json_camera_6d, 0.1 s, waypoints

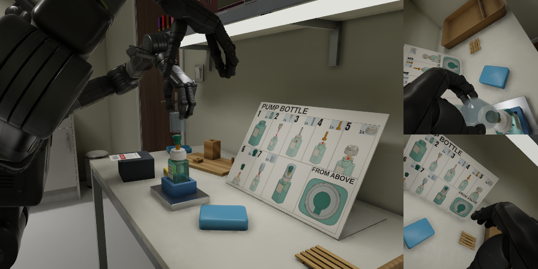R -9 -119 555, 0 98 19, 92 -8 39, 96, tips 15 -12 123, 21 106 124, 4 106 125, -13 107 122, -28 104 102. L -67 -58 828, 0 98 19, -71 -13 70, 38, tips 15 -19 124, 24 -72 126, 6 -72 125, -10 -43 56, -22 -42 51. Base. Camera 347, -1 -98 -19
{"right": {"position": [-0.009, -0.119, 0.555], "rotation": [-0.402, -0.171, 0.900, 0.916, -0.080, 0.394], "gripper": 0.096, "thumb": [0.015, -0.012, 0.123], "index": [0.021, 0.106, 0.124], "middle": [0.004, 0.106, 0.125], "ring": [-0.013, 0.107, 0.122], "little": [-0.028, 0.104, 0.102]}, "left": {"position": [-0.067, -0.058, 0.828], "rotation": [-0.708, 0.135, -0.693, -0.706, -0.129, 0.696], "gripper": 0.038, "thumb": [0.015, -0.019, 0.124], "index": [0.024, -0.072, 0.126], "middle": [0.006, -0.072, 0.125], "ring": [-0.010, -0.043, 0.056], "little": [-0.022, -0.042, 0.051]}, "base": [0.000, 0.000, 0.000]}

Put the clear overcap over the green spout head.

{"right": {"position": [-0.010, -0.120, 0.554], "rotation": [-0.402, -0.171, 0.900, 0.916, -0.081, 0.394], "gripper": 0.096, "thumb": [0.015, -0.012, 0.123], "index": [0.021, 0.106, 0.124], "middle": [0.004, 0.106, 0.125], "ring": [-0.013, 0.107, 0.122], "little": [-0.028, 0.104, 0.102]}, "left": {"position": [-0.068, -0.056, 0.828], "rotation": [-0.709, 0.134, -0.693, -0.706, -0.128, 0.697], "gripper": 0.024, "thumb": [0.017, -0.034, 0.121], "index": [0.023, -0.063, 0.124], "middle": [0.006, -0.066, 0.124], "ring": [-0.010, -0.043, 0.056], "little": [-0.021, -0.042, 0.051]}, "base": [0.000, 0.000, 0.000]}
